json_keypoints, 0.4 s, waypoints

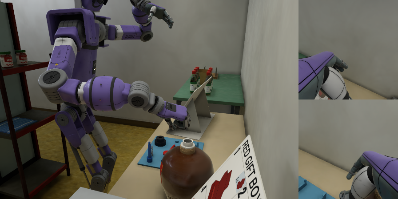R 492 -386 219, 19 40 -90, 98 -7 18, 18, tips 15 24 125, 15 70 125, 6 44 74, -10 40 66. L 397 30 607, 15 -77 -63, -96 -27 11, 96, tips 15 12 123, 21 -106 124, 4 -106 125, -13 -107 122. Base. Camera 457 -1159 572, -10 95 -30, 100 10 -1
{"right": {"points": [469.6, -434.2, 326.5, 473.7, -384.6, 215.6, 511.2, -387.3, 222.4], "thumb": [15.2, 23.6, 124.6], "index": [15.0, 70.0, 125.4], "middle": [6.3, 43.5, 74.1], "ring": [-9.8, 40.3, 66.1]}, "left": {"points": [379.9, 122.3, 682.4, 341.9, 14.7, 613.6, 452.8, 46.2, 600.9], "thumb": [15.0, 12.0, 123.1], "index": [21.1, -105.7, 124.2], "middle": [4.0, -106.2, 125.3], "ring": [-12.6, -106.9, 121.5]}, "base": [0.0, 0.0, 0.000]}

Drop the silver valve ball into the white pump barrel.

{"right": {"points": [473.0, -367.8, 272.2, 468.1, -353.5, 151.7, 504.0, -341.5, 157.7], "thumb": [15.3, 23.4, 124.6], "index": [14.8, 70.1, 125.4], "middle": [6.3, 43.4, 74.1], "ring": [-9.8, 40.0, 65.9]}, "base": [-0.3, -0.1, 0.000]}
